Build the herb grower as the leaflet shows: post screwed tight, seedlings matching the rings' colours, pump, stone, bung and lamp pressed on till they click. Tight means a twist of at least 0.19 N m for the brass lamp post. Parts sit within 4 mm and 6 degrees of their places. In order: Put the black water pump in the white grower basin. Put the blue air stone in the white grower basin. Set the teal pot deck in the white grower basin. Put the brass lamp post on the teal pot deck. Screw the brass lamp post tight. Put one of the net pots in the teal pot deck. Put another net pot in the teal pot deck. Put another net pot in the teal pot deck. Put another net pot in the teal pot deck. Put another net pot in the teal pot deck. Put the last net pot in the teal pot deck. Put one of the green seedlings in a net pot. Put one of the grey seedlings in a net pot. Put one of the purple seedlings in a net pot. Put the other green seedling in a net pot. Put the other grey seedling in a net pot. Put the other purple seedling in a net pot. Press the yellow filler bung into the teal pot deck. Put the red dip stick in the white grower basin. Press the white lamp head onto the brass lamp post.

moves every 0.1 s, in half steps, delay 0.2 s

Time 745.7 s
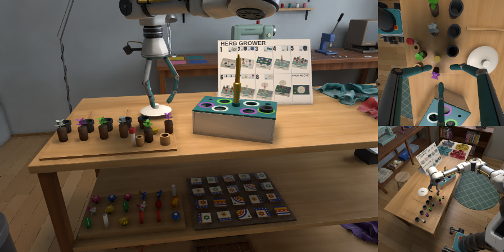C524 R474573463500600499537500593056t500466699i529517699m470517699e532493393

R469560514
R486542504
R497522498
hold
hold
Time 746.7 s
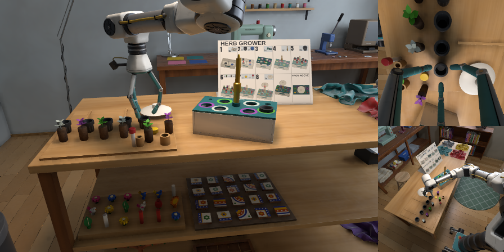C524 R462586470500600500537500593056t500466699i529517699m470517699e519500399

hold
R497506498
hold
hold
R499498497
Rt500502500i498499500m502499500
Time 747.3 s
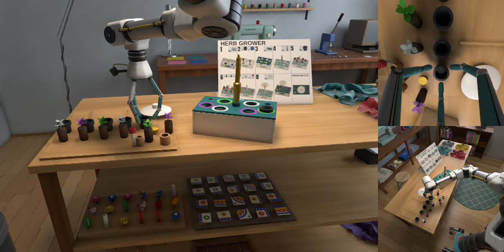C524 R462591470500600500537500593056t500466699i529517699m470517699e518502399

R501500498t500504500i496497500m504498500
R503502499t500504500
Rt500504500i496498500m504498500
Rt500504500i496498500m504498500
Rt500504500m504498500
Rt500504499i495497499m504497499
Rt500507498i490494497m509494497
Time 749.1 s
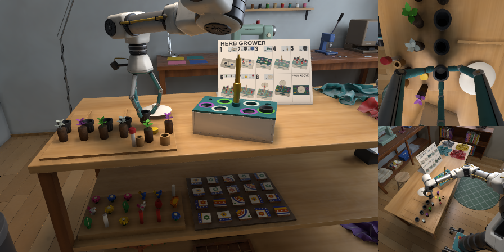C524 R463584471501600500537500593039t500474699i522513699m478513699e519500399

R586406527
R605422530
R613434533
R615440536
R615444536
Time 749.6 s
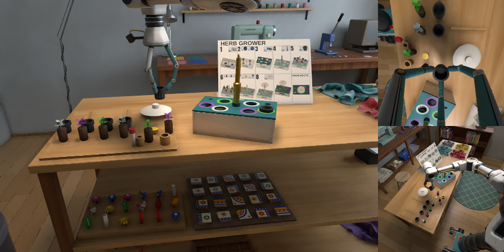C524 R479564476500600500537500593039t500474699i522513699m478513699e528489398

R617442537
R618444536e515464497
R618442536e510462503
R618442536e502464508
R616442535e495466513
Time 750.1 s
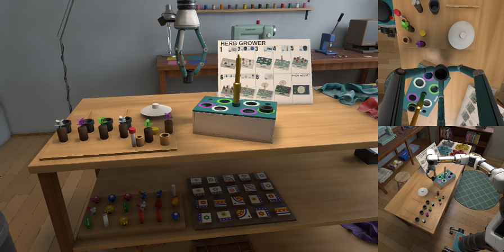C524 R505552484500600500537500593039t500474699i522513699m478513699e533482396

R616442527
R617442517
R619442494
R617442473
R611448448
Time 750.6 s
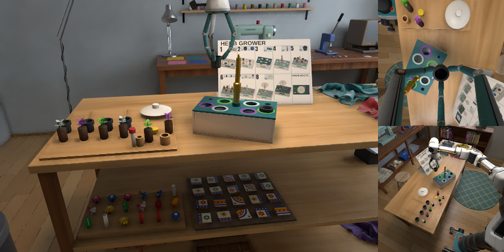C524 R530541491500600500537500593039t500474699i522513699m478513699e533475398

R604456431
R594478420
R584508422
R565548438e539506449
R546586457
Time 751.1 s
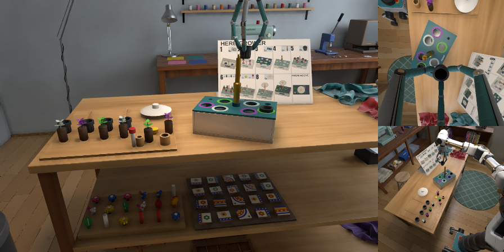C524 R553533479500600500537500593039t500474699i522513699m478513699e543470388

R521612475
R508626486
R500624493
R499614495
R498588496
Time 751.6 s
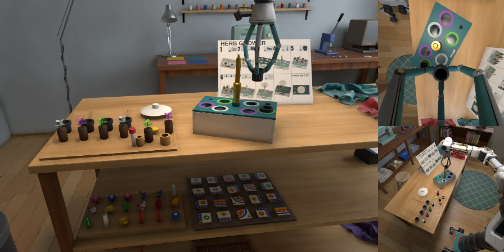C524 R561553472500600500537500593039t500474699i522513699m478513699e549474380

R498562496
R498532496
hold
hold
hold
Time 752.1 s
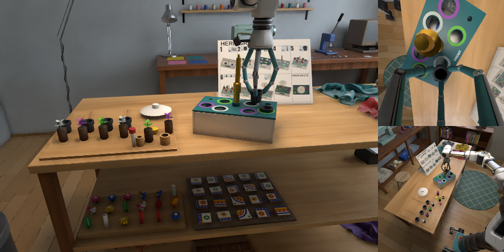C524 R562569472500600500537500593039t500474699i522513699m478513699e546481381

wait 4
R496494495i491493497
hold
hold
R497496498
hold
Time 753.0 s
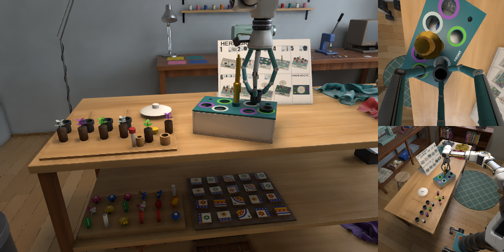C524 R561569472500600500537500593039t500474699i523513699m478513699e547481381

hold
hold
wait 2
R490496497499500497500
R480496498499500495500
R476496498
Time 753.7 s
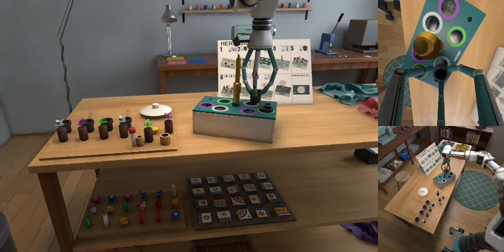C524 R561569472500600500537500593039t500474699i523513699m478513699e546481381

R476496498499500495500
R485496498i490495497m508495498
hold
hold
hold
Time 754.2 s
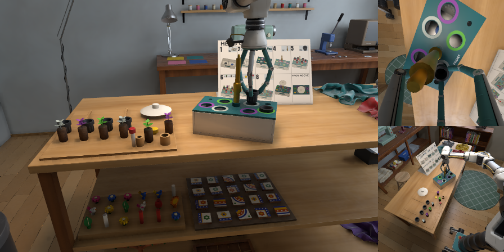C524 R558569472504600499537500593039t500474699i522513699m478513699e546481381

R498498496
R498502496
R498506496
R498510496
R498510496
R498510496
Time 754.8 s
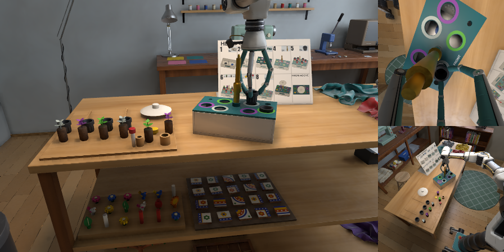C524 R558570472504600499537500593039t500474699i522513699m478513699e546482382

R499510497
R499510497e492504507
R498512496e492502509
R497510498
R498512496
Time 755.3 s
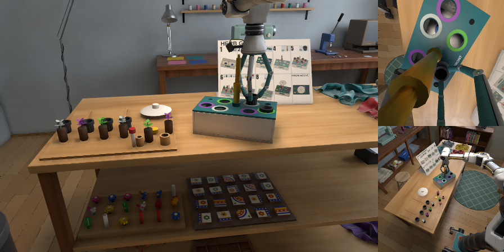C524 R558573472504600499537500593039t500474699i522513699m478513699e545483382

R497510498
R498512496
R497510498
R498510496
R498506496
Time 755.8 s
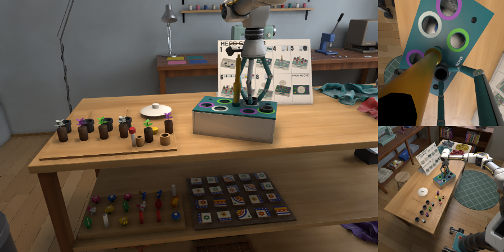C524 R558576472504600499537500593039t500474699i522513699m478513699e545483383

R498502496501500498500
hold
Ri492494498
hold
Rt500505499i494495498m507497498
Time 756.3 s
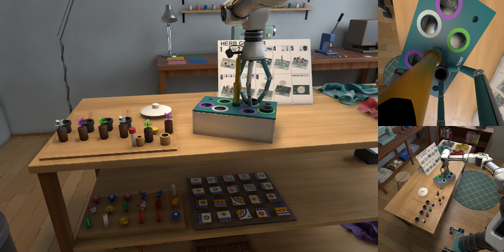C524 R558577473504600500537499593039t500474699i522513699m478513699e544484383

Rt500502500i498498500m502499500
Rt500499500i500501500m499500500
Rt500499500i501501500m499501500
Rt500498500i502501500m499501500
Rt500498500i503502500m498501500
Rt500494500i506504501m495503500
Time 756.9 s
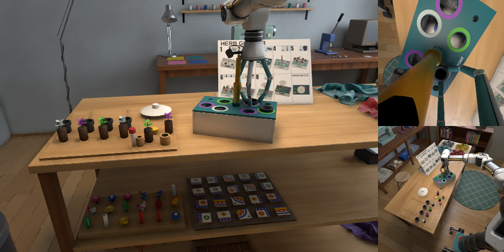C524 R558578473504600499537499593042t500472699i523513698m476514699e544484382

Rt500493500i507504501
Rt500493500i508504501
Ri508504501
R497496498t500501501i507504502
R497478498i506504502
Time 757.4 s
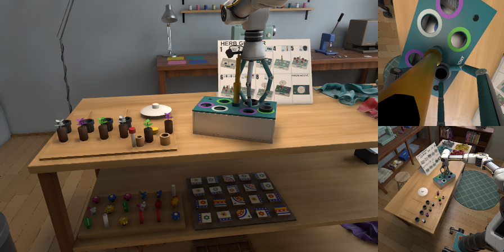C524 R558577472504600499537499593055t500464699i528516698m471517699e544484383

R497456498
R497418498i499500500
R498388496500502500500i496498499
R499364497
R498358496499504502500
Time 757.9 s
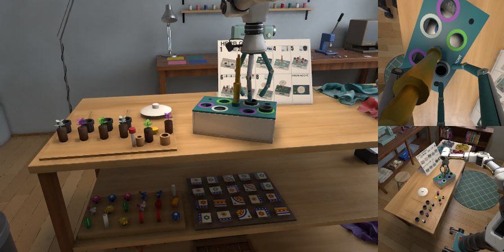C524 R558570473504600499537499593058t500465700i533519700m471517699e546482382

R497354498i499499500e507450504
R489358496499504502500e504454505
R468370495501504503500
R439390493
R405424493499504502500
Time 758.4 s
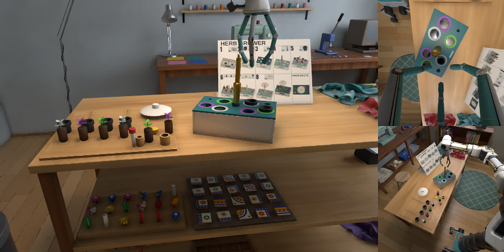C524 R557540473503600500539499592056t500465700i530517699m471517699e549472380

R377458494500504500500
R363494493500504500500
R362522492500504500500
R366542492499504502500e482522520
R371558492e479522525
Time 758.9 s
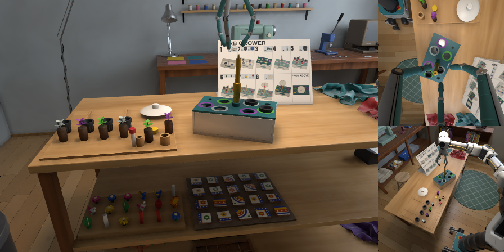C524 R535529472503600500542499591056t500465700i530517699m471517699e549469381

R372566493501504503500e477528524
R375570493
R375568493501504503500
R376568491
R375570493
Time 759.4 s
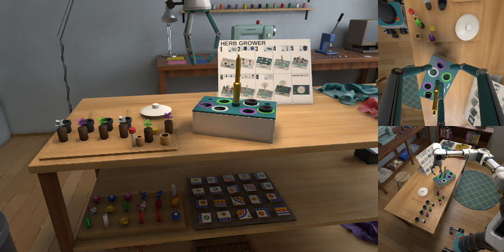C524 R509542471502600500545499590056t500465700i530517699m471517699e544475386

R375570493501502503500
R375570493501504503500e452540535
R376568491
R376568491502504501500
R375568493
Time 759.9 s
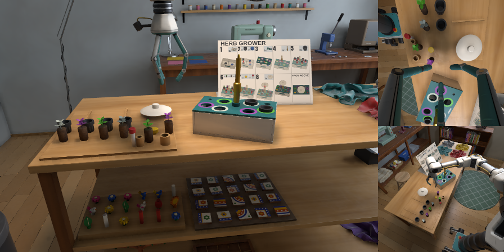C524 R482558470501600500546500589056t500465700i530517699m471517699e535484393

R375568493502504501500
R378570492
R387572492
R405574493501502503500e435540520
R436566495
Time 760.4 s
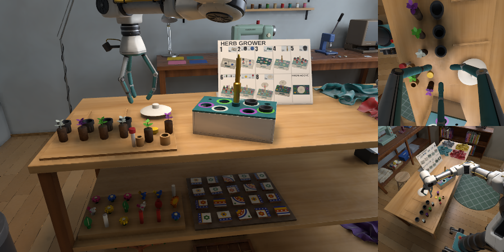C524 R456573469501600500549500587056t500465700i530517699m471517699e520494401

R465552496502502501500
R489532496
hold
hold
R498498499
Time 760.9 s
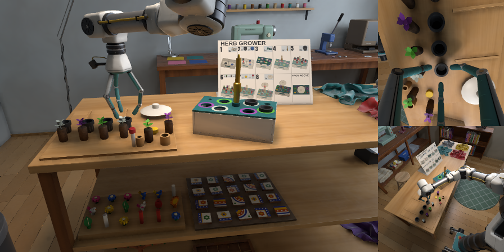C524 R445585468500600500550500587056t500465700i530517699m471517699e510501404

hold
R498500499
R498508499
R499520497
R499528497
R499528497
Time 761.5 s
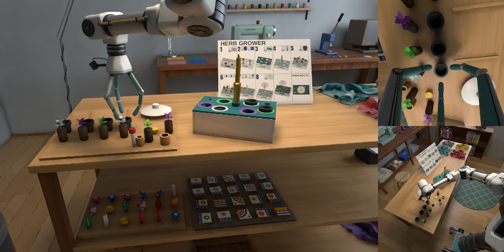C524 R445586468500600500550500587056t500465700i530517699m471517699e510501404

hold
R497506498
R497500498
hold
hold
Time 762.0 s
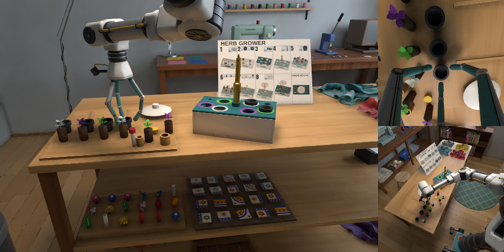C524 R446590468500600500550500587056t500465700i530517699m471517699e509503403

hold
hold
hold
R498498499
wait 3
R501500498t500506499i496498500m504498500
R501502498
Rt500505500i496498500m504498500
Rt500504500i496498500m504498500
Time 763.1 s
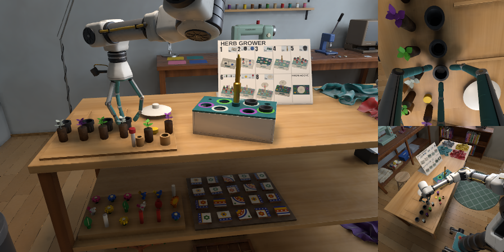C524 R446591468500600500550500587050t500469699i528516699m473516699e509504403

R499498497i496498500
Rt500504499i495497499m505497499
Rt500507498i490494497m510494497
Rt500508498
hold
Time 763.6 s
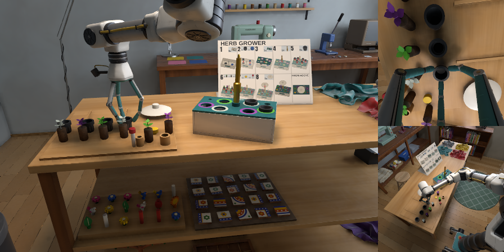C524 R446591468500600500550500587041t500474699i523514699m477513699e509504403

R499494497
R499478497500498500500
R501454498
R510422494500492500500
R528400488500488500500e546452501
R560398479500484500500
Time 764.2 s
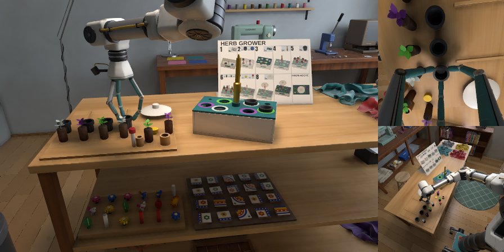C524 R446589468500600500549500587040t500474699i523514699m477513699e510503403

R589410470498482499500
R613436464498482499500
R624456461498482499500
R630472459498484499500
R632478459498484499500
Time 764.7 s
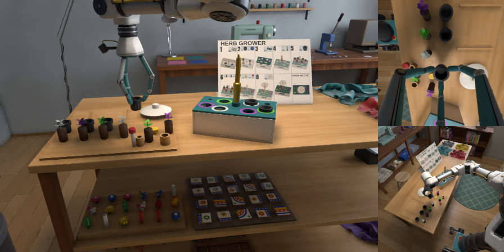C524 R459570465500600501539499592040t500474699i523514699m477513699e524493399

R632478459500486500500
R631480458500486500500e580454421
R631480458498486499500e574450420
R631478458498484499500
R633478461498484499500
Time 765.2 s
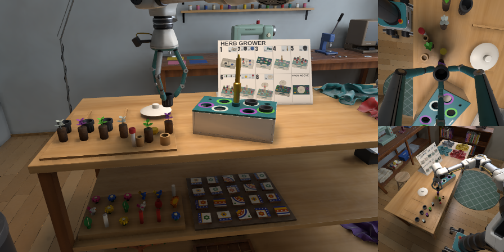C524 R488566456500600500528500596040t500474699i523514699m477513699e544485383

R633478466500484500500
R634476476500484500500
R637478487500484500500
R636478500498484499500
R635480513499484497500
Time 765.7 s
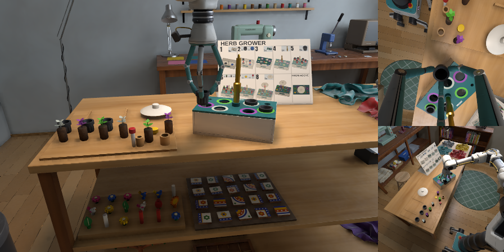C524 R516561449500600500517500599040t500474699i523514699m477513699e556475367

R626484522501486498500
R614496526501486498500
R584522523
R553548517501494498500
R524560507
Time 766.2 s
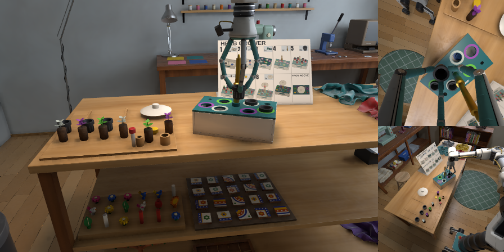C524 R545559452500600500506500600040t500474699i523514699m477513699e559471361

R509552501
R501530498
R498512496
hold
hold
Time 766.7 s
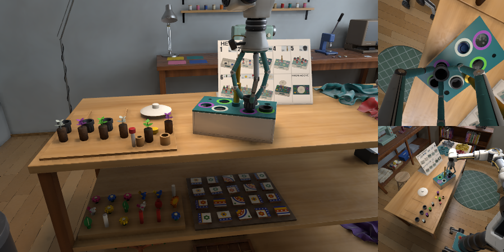C524 R552569454500600500503500600040t500474699i523514699m477513699e557475364

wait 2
R497498498
R495500497e498498508
R495504497
R497506498
R497510498
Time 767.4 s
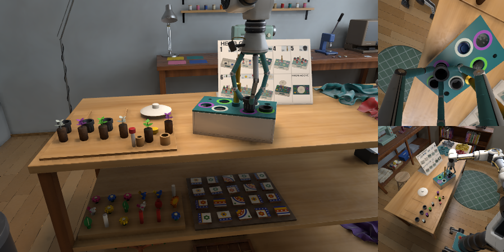C524 R552570454500600500503500600040t500474699i523514699m477513699e557475364

R497510498
R497512498
R498510496
R499510497
R499510497
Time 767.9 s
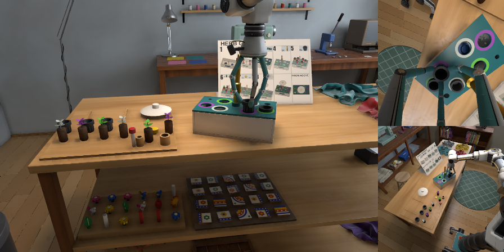C524 R552572454500600500503500600040t500474699i523514699m477513699e557475364

R498510499
R497510498
R497510498
R499510497
R499510497
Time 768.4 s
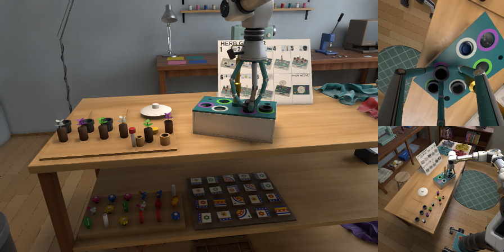C524 R552575454500600500503500600040t500474699i523514699m477513699e557476365

R499510497t500506499i491493498m510496498
hold
R498502496
hold
hold
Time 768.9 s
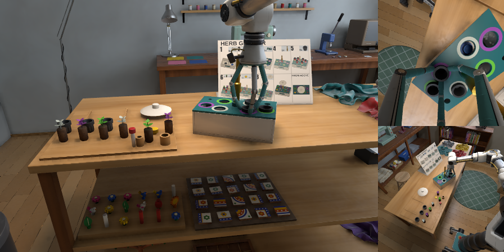C524 R552578454500600500503500600039t500474699i523513699m478513699e556477365

Rt500503499i495497499m504497499
Rt500500501i500500501m500500501
Rt500499500i501501500m499501500
Rt500499500i502501500m499501500
Rt500498500i502501500m498501500
Rt500497500i503501500m497502500
Rt500493500i506504500m493504500
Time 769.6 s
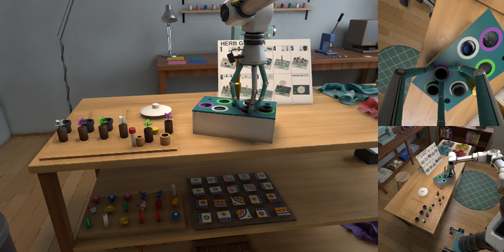C524 R552578454500600500503500600042t500473699i524514699m477514699e556477365

Rt500492500i507504500m493504500
Rt500493500i506504500m493503500
Rt500495501i504503501
R497490498500498500500t500499501i501501501m498500501
R498470496500496500500t500507499i491495499m509494499
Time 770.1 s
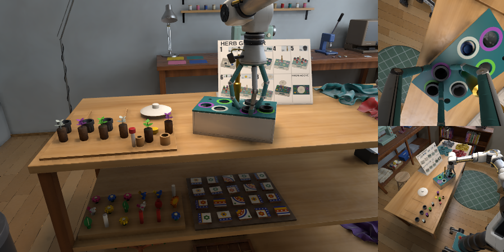C524 R552578454500600500503500600058t500465699i531517699m470518699e556477365

R487454490500490500500t500518495i478487494m522487494
R473446480500482500500t500527492i468482489m532482489
R446458462500474500500t500493502i508505502m491505502
R415476447500470500500
R392490440500466500500
